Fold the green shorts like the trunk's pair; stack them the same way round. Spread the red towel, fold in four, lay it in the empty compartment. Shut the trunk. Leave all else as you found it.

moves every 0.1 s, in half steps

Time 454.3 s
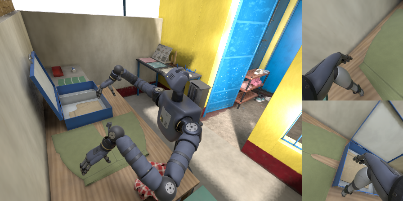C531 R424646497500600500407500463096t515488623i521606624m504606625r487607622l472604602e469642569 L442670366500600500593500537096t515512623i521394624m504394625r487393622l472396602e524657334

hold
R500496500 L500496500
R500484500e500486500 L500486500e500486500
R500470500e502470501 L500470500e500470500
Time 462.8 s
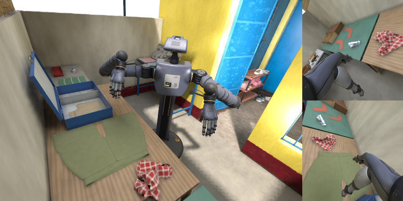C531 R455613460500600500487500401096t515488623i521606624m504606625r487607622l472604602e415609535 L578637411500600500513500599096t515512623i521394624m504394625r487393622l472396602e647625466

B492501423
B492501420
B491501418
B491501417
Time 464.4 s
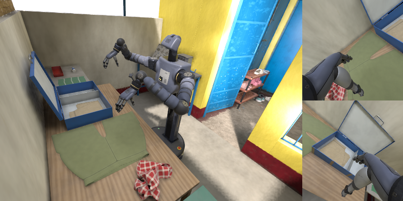C531 R418613576500600500418500443096t515488623i521606624m504606625r487607622l472604602e446609657 L465637453500600500582500557096t515512623i521394624m504394625r487393622l472396602e552625439

B498500482
B499500490
R501498496 L503500497
L503500497
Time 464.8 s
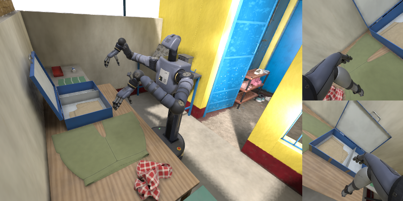C531 R419613581500600500416500446096t515488623i521606624m504606625r487607622l472604602e450609661 L461637457500600500584500554096t515512623i521394624m504394625r487393622l472396602e548625439

hold
hold
R501500502
hold
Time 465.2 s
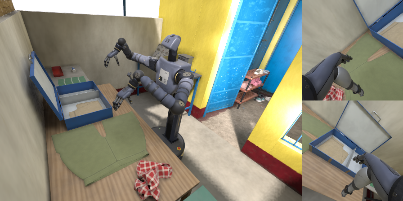C531 R419613581500600500416500446096t515488623i521606624m504606625r487607622l472604602e449609661 L461637456500600500584500554096t515512623i521394624m504394625r487393622l472396602e548625439

hold
hold
L509512490t500497501i500501500m500501500r500503500l500502501
L517524482t500491502i500505501m500503500r500505500l500504502
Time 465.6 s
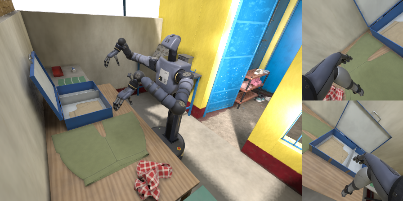C531 R419613581500600500416500446096t515488623i521606624m504606625r487607622l472604602e449609661 L463639455500600500584500554096t515511624i521396625m504394625r488395622l472397603e549626439

L524532473t500498501i500504501m500501500l500503502
L527536470t500490502i500508502m500505500r500505500l500503502
L531542467t500499500i500503500m500503500r500503500l500499499
L532546465t500496500i500504500m500505500r500505500l500503501
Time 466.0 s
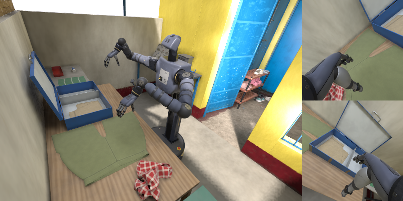C531 R419613581500600500416500446096t515488623i521606624m504606625r487607622l472604602e449609661 L468646449500600500584500554087t515503625i521403626m504398625r488400622l472400605e559629437

L535550462i500502499m500505500l500503502
L535552460t500498499i500504500m500505500r500505500l500504502
L538554458t500497500m500505500
L538554456t500496500i500503500m500501500r500505500l500504502
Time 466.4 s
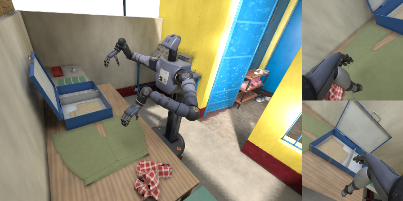C531 R419613581500600500416500446096t515488623i521606624m504606625r487607622l472604602e450609661 L477659439500600500584500554080t515500625i521407626m504405625r488406622l472405607e572633436

L538554456t500485501i500508501m500504500
L538554456t500496500i500504500m500505500r500505500l500504501
L540556457500498500500t500498499i500503499m500505500
L538554456t500501499i500502499m500505500r500505500l500504501
